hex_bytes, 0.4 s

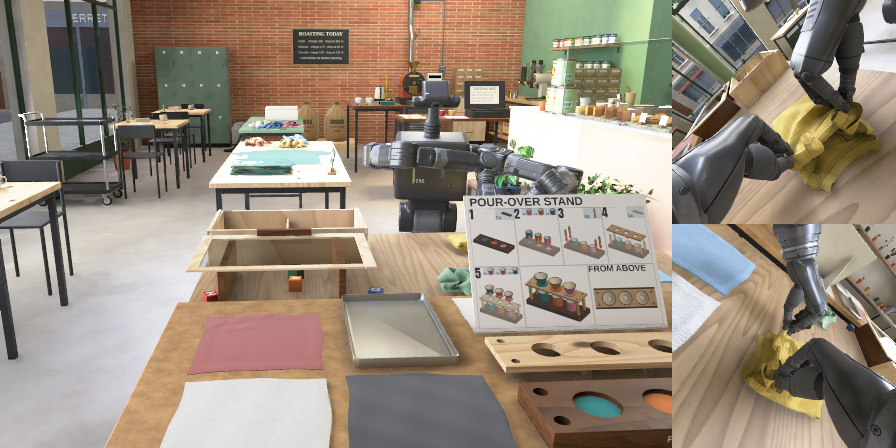R 539 522 1966, 0 100 -3, -10 -3 -99, 0, tips 15 45 125, 23 53 127, 5 49 126, -13 47 122, -28 49 109. L 549 524 1839, -16 99 2, 98 17 -15, 0, tips 15 -39 125, 22 -53 126, 4 -50 127, -13 -47 122, -28 -49 109. Base. Camera 1391, 0 26 97, 100 0 0

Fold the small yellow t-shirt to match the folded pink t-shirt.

86D7E38EC8007F07DCFFF8008008008008008008008008008008008008008008008138968E3800800800FFF800800800800800800800800800800800800800800800800800800
